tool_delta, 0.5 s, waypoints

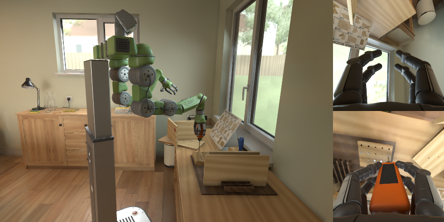R 245 445 1331, 2 100 1, -17 -1 99, 28, tips 18 -21 144, 18 23 145, -18 27 146, -18 -24 145. L 68 187 1767, 57 64 51, -67 0 74, 30, tips 19 23 146, 18 -23 146, -18 -23 146, -18 23 146. Base. Camera 1362, 0 20 98, 100 -1 0

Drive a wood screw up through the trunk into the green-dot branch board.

R501500506500500500486t499535481i504451468m504448469r504549468 L500500500500500500500t500500500i500500500m500500500r500500499 B500500500
